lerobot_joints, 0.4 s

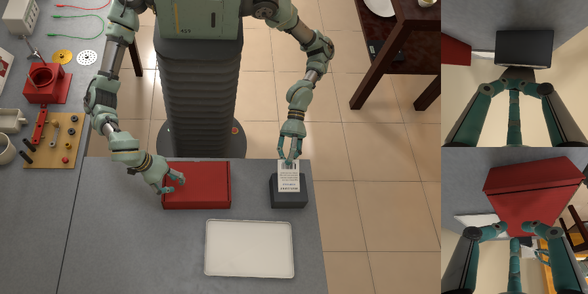R joints 54 20 -37 81 106 -113 -66, 582 -70 140, 6 52 -85, -81 53 27, 29, tips 0 -22 147, 19 11 146, -20 11 146. L joints -11 47 -6 127 30 -46 -13, 486 324 113, 89 -17 -42, -8 85 -52, 0, tips 0 7 145, 5 -2 145, -7 -4 146. Torso joints 488. Base. Camera 1035 40 1236, -47 3 -88, 1 100 4
{"right_j1.pos": 53.6, "right_j2.pos": 20.0, "right_j3.pos": -37.5, "right_j4.pos": 81.1, "right_j5.pos": 106.2, "right_j6.pos": -112.8, "right_j7.pos": -66.1, "right_grip.pos": 20, "right_thumb_x.pos": 0.0, "right_thumb_y.pos": -22.5, "right_thumb_z.pos": 146.7, "right_index_x.pos": 19.3, "right_index_y.pos": 11.3, "right_index_z.pos": 146.2, "right_middle_x.pos": -19.7, "right_middle_y.pos": 11.4, "right_middle_z.pos": 146.1, "left_j1.pos": -11.2, "left_j2.pos": 47.4, "left_j3.pos": -5.6, "left_j4.pos": 126.6, "left_j5.pos": 29.6, "left_j6.pos": -46.2, "left_j7.pos": -12.9, "left_grip.pos": 0, "left_thumb_x.pos": 0.0, "left_thumb_y.pos": 6.8, "left_thumb_z.pos": 145.4, "left_index_x.pos": 5.2, "left_index_y.pos": -2.4, "left_index_z.pos": 145.3, "left_middle_x.pos": -6.6, "left_middle_y.pos": -4.3, "left_middle_z.pos": 146.3, "t1.pos": 487.9, "forward.pos": 0.0, "left.pos": 0.0, "turn_left.pos": 0.0}

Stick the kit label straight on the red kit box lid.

{"right_j1.pos": 53.6, "right_j2.pos": 20.0, "right_j3.pos": -37.5, "right_j4.pos": 81.1, "right_j5.pos": 106.3, "right_j6.pos": -112.8, "right_j7.pos": -66.1, "right_grip.pos": 21, "right_thumb_x.pos": 0.0, "right_thumb_y.pos": -22.7, "right_thumb_z.pos": 146.8, "right_index_x.pos": 19.6, "right_index_y.pos": 11.5, "right_index_z.pos": 146.3, "right_middle_x.pos": -20.0, "right_middle_y.pos": 11.6, "right_middle_z.pos": 146.2, "left_j1.pos": -1.0, "left_j2.pos": 41.6, "left_j3.pos": -11.2, "left_j4.pos": 136.0, "left_j5.pos": 32.9, "left_j6.pos": -67.6, "left_j7.pos": -5.3, "left_grip.pos": 0, "left_thumb_x.pos": 0.0, "left_thumb_y.pos": -2.2, "left_thumb_z.pos": 140.4, "left_index_x.pos": -6.8, "left_index_y.pos": 4.6, "left_index_z.pos": 137.3, "left_middle_x.pos": 7.4, "left_middle_y.pos": 4.7, "left_middle_z.pos": 137.3, "t1.pos": 487.5, "forward.pos": 0.0, "left.pos": 0.0, "turn_left.pos": 0.0}
